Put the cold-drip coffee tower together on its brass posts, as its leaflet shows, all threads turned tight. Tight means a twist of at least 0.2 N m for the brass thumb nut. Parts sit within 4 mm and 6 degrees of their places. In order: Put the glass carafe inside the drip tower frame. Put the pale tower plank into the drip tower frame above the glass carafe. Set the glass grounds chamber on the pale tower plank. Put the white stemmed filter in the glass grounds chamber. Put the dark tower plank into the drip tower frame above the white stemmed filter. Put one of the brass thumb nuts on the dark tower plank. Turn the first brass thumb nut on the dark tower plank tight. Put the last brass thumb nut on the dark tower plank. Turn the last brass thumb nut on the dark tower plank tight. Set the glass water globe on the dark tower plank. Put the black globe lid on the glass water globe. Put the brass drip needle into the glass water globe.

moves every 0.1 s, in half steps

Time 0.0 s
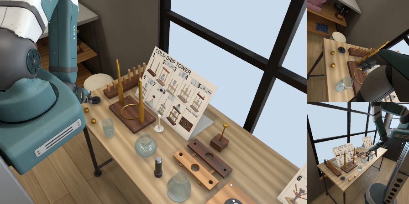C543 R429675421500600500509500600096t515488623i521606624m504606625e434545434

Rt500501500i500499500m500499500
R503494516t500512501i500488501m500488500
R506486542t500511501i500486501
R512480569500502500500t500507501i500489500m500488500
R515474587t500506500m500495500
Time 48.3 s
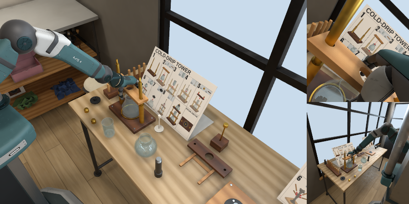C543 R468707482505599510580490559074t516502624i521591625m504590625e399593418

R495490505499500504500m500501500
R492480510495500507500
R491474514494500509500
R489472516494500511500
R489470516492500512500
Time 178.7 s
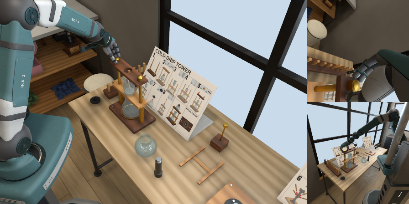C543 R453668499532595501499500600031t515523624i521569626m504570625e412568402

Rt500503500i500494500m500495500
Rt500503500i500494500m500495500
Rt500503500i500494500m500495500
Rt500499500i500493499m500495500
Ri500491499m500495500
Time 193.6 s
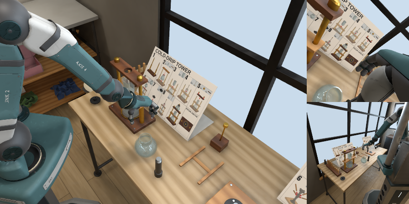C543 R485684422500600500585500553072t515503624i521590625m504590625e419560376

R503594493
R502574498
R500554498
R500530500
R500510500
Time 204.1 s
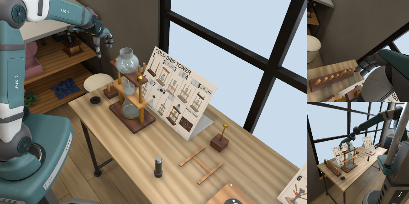C543 R439659500500600499532501595072t515503625i521591626m504590626e408565398

R422586530502486500500
R426590525502486502500
R433594520500488500500
R442600518500488500500
R454606515502492500500
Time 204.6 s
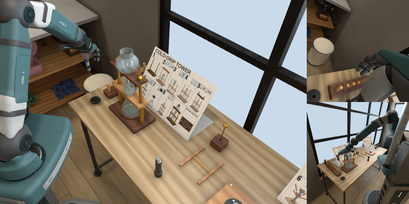C543 R422682506500600499520501598072t515503625i521591626m504590626e406573412

R464610511502494500500
R475614507
R484614503500498500500
R492604502
R496590501
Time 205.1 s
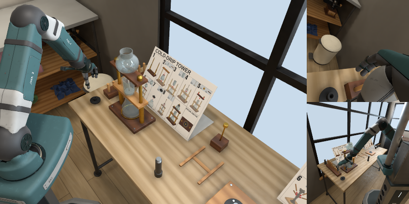C543 R416711508500600499517501599072t515503625i521591626m504590626e406588427

R498572498
R500554498
R500530498
hold
hold
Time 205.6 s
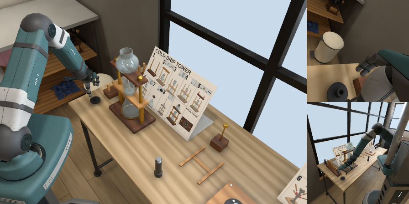C543 R416723508500600500517500599072t515503625i521591626m504590626e407596433

hold
R500516500t501511500i500489500m501488500
R500536498
R500552498500500500500t500511500i500490500m500488500
R500558498t500510500i500490500
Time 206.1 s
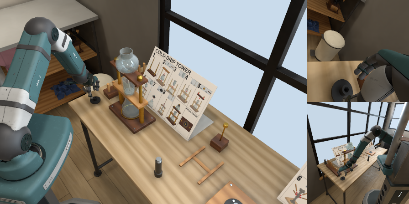C543 R416729508500600500517500599051t515513625i521580626m504578626e408600435

R499554496t500508500i500495500m500494500
R500542498t500502500i500494500
R500522498i500498500m500499500
Rt500503499i500495499m500498499
Rt500503500i500499500m500499500
R500500500t500504499i500497499m500498499
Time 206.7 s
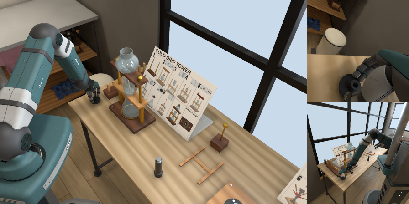C543 R416737507500600500517500599035t515521624i521571625m504572625e408607438

Rt500501500i500501500m500501500
Ri500501500m500501500
Rt500503500i500496500m500496500
Rt500504500i500496500
Ri500495500m500495500
Rt500504500i500496500m500495500
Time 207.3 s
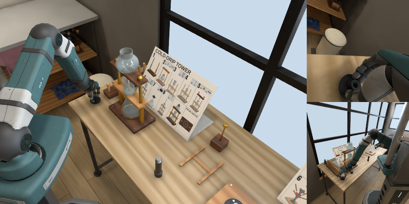C543 R416738507500600500517500599026t516526624i521567625m504568625e408607438

Ri500496500m500495500
Rt500503500i500495500m500495500
Rt499503500i500496500m500495500
Rt499504500i500495500m500495500
Ri500495500m500495500
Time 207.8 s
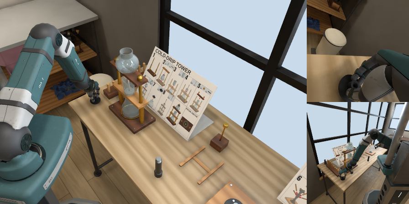C543 R416738507500600500517500599017t515529624i521561625m504561625e408607438

Rt500501500i500499500m500499500
Rt501505499i500498499m500499499
Rt501510497i500496498m500498498
Rt501511497i500494498
hold
R500488500t501510498i499493498m500495499
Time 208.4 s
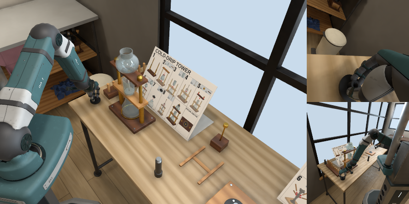C543 R416738507500600500517500599015t515531624i522560625m504561625e408607438

R500470500t500507498i499495498m500496499
R500446500i499495499
R500426498
R500408500i500496499
R500396500
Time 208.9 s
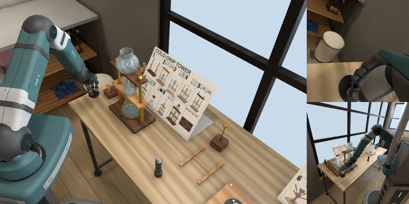C543 R416723507500600500517500599015t515530624i521560626m504560625e407596433

R500388500
R500384500t501509498i500495498
R500386500t501510498i499494498
R502386500m501496498
R508386498t501510497
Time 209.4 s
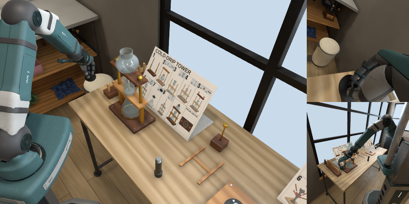C543 R416694507500600500517500599014t515530624i521560625m504560625e405578418

R515388495500502500500
R525388491500506500500
R535392489498508500500
R546396487498510500500
R558404482500512500500
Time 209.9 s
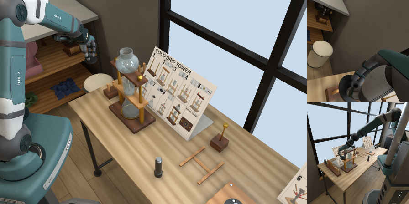C543 R423666505500600500522500598015t515531624i521560625m504560625e404567403

R567410476500512500500
R573414475500514500500
R576418472500516500500
R579420468500516500500
R578420464500516500500
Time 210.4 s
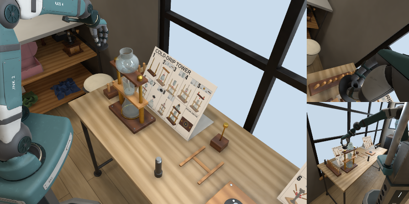C543 R440644499500600501534500594015t515531624i521560625m504560625e406562392

R578420460498516500500
R576422460498516500500
R571424459500514500500
R565434460500514498500
R558448462500512500500
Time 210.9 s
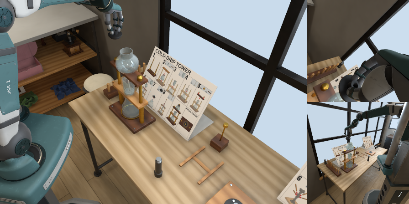C543 R458625489500600500547500588015t515531624i521560625m504560625e407559384

R549472468500512500500
R540496474500508500500
R531520480500506500500
R521542484500504500500
R514552489
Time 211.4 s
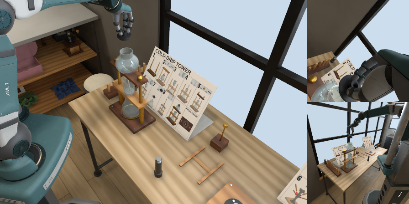C543 R467626483500600500553500585015t515531624i521560625m504560625e408559382

R507548495
R504534497500500500500
R502520498
R502508500
hold
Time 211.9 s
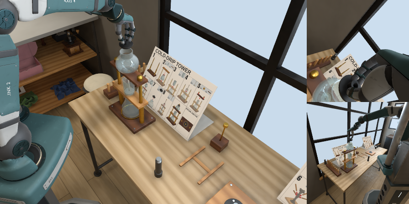C543 R468633482500600500554500584015t515531624i521560625m504560625e409560383

hold
hold
R496508501
R492518502
R494526501
R498526500
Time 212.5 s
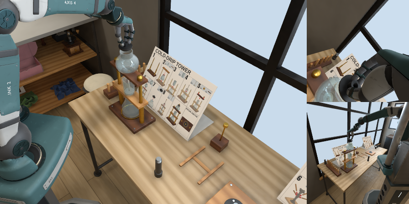C543 R467637482500600500554500584015t515531624i521560625m504560625e410560384

R500520500
R500516500
R500514498
R500514498
hold
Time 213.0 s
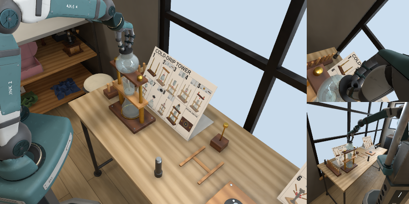C543 R467641482500600500554500584015t515531624i521560625m504560625e410560385

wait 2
Rt500505499i500497499m500498499
R500496500t501500500i500499500m500499500
Rt500498500i500502500m500502500
Rt500496500i500504500m500504500
Rt500491500i500513500m500512500
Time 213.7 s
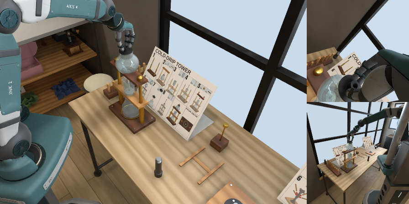C543 R467641482500600500554500584019t515528624i521562625m504562625e410560385

hold
Rt500496500i500508500
Ri500502500m500502500
R500496500
R500482500
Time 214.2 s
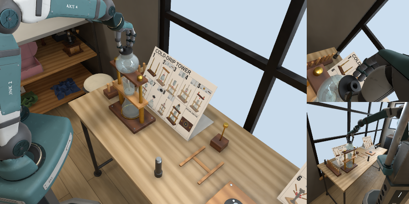C543 R467641482500600500554500584036t515521624i521573626m504572625e410560385

R500462500
R504438499
R510424498
R526430497500504500500
R542446496500508500500
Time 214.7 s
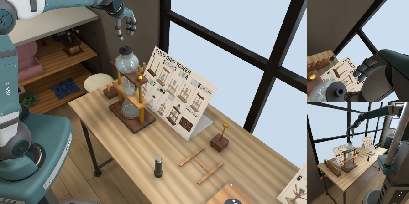C543 R469626482500600500555500584036t515521624i521573626m504572625e409559383

R562474494500510500500
R576500491500512500500
R591528486500516500500
R600544482500518500500
R603552475500518500500
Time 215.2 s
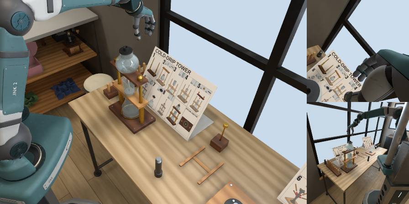C543 R489627480500600500564500577036t515521624i521573626m504572625e417563388

R604550471500516500500
R604550467500516498500
R603550463500516498500
R602550459502518498500
R601550455502518498500
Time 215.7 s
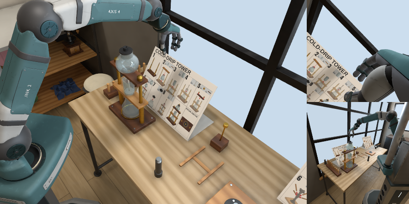C543 R515640472500600500575500566036t515521624i521573626m504572625e431570393

R598550452500516500500
R598548448500516500500
R595548446500516498500
R593548443502516498500
R592548439500516498500
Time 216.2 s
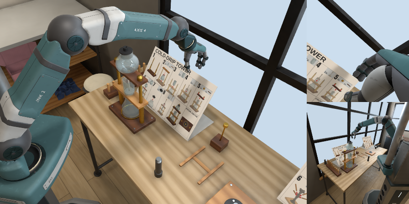C543 R539653459500600500584500554036t515521624i521573626m504572625e445579394

R589546435500516498500
R588546431500516498500
R586546430500516498500
R582548429500516500500
R575554428500516500500
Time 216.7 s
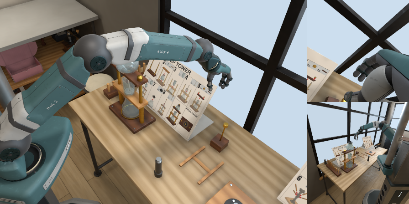C543 R561665443499600500591501542036t515521624i521573626m504572625e458592391

R566568434500512498500
R556580444500510498500
R541586459500508498500
R525586473
R510572488
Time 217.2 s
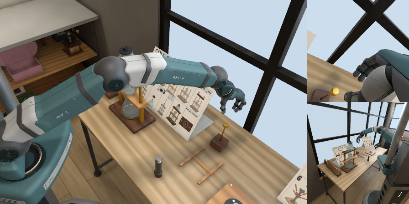C543 R573685431499600500594501535036t515521624i521573626m504572625e468606388

R503554495
R502528498
R502510498
hold
hold
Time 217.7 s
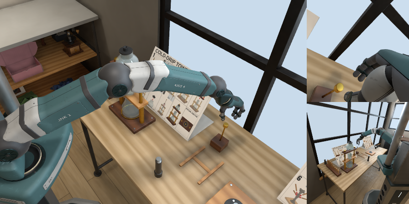C543 R574692430500600500594500535036t515521624i521573626m504572625e470610388

R500514508
R501530516
R501550516500498500500
R502560510
R501558504
